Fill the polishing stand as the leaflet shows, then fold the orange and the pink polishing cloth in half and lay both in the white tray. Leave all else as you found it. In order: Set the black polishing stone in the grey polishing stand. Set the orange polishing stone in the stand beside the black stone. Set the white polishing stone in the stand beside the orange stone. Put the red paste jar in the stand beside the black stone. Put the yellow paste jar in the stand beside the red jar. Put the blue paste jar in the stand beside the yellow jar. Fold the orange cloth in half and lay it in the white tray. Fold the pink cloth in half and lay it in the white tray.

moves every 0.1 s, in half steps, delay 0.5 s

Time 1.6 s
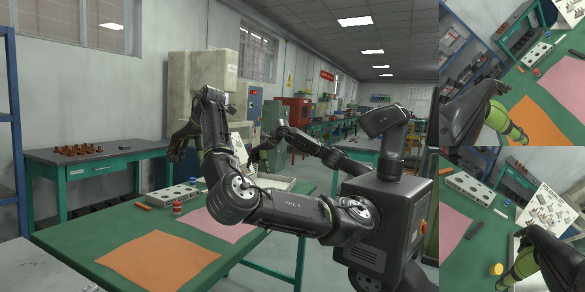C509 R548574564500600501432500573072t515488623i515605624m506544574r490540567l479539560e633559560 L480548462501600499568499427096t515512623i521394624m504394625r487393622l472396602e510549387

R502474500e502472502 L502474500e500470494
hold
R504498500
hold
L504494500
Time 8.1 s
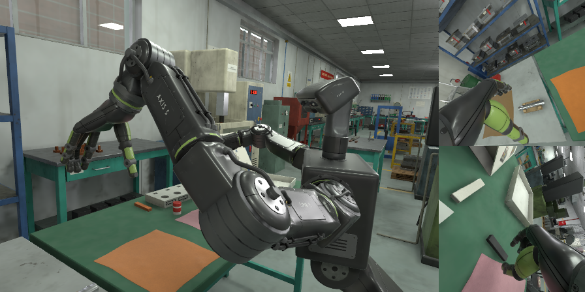C509 R510605560529590467574501567024t515519624i515574625m506543574r490540566l478539559e550537557 L447536382501600500595499470096t515512623i521394624m504394625r487393622l472396602e510535331

hold
hold
hold
hold
R502496500
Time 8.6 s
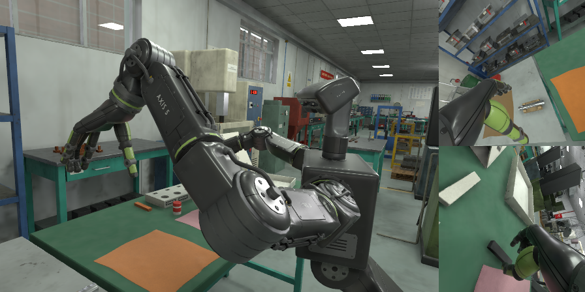C509 R512609562528590466576500565024t515519624i515574625m506543574r490540566l478539559e550539558 L447536382501600499595499470096t515512623i521394624m504394625r487393622l472396602e510535331

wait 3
R494518504
R488534507500502500500
R492534502
R498524500
R502512500
hold
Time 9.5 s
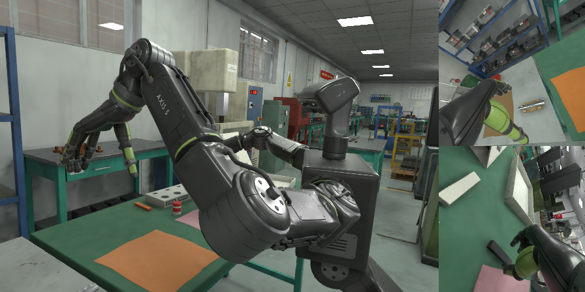C509 R512609562528590466576500565024t515519624i515574625m506543574r490540566l478539559e550539558 L447536382501600499595499470096t515512623i521394624m504394625r487393622l472396602e510535331

hold
Rt500506500i500495500
Rt500512500i500489500
hold
Rt501510500i501488500
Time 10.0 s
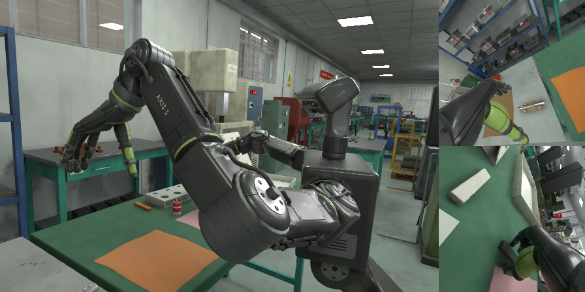C509 R510615562528590466577500564024t515519624i515574625m506543574r490540566l478539559e547543557 L447536382501600500595499470096t515512623i521394624m504394625r487393622l472396602e510535331

R502504498t502512496i502485496m500500499r500500499l501500499
Rt503525491i505471490m500500497r500500497l501500497
Rt504532485i507462483
Rm500500497r500500497
Rm500500497r500500497l501500498
Rt503527487m500500497l501501498 L502498500
